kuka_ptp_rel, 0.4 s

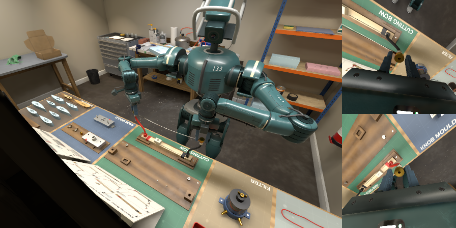R joints 67 73 -63 127 -93 97 81, 354 -297 206, 1 0 -100, -49 -87 -1, 34. L joints 84 39 -83 124 -92 95 -80, 353 111 206, 1 0 -100, -27 96 -1, 34. Torso joints 493. Base. Camera 857 238 740, -68 -40 -62, -52 86 1

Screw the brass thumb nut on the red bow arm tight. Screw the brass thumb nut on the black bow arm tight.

R: PTP_REL {A1 3.89, A2 0.28, A3 -4.08, A4 -0.15, A5 0.94, A6 -0.71, A7 -44.78}
L: PTP_REL {A1 0.17, A2 0.15, A3 0.06, A4 -0.01, A5 0.40, A6 -0.11, A7 45.61}
SET_torso({t1 -0.9})
